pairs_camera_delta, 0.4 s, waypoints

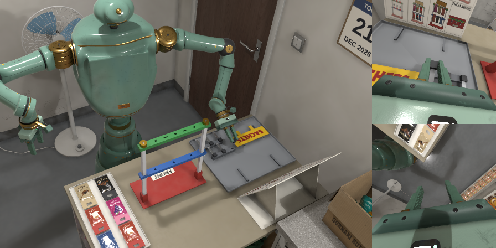R -593 87 1554, -6 71 70, -16 68 -71, 55. L 247 78 2016, 40 91 -15, -86 31 -40, 19. Base. Camera 1543, 7 -71 -70

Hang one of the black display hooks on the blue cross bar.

R: position x=+0 y=+0 z=+0 | L: position x=-102 y=+1 z=-104 rotation rx=+0.7 ry=+0.0 rz=+0.3 grip=-19 | base forward=+0 left=+0 turn_left=+0.0
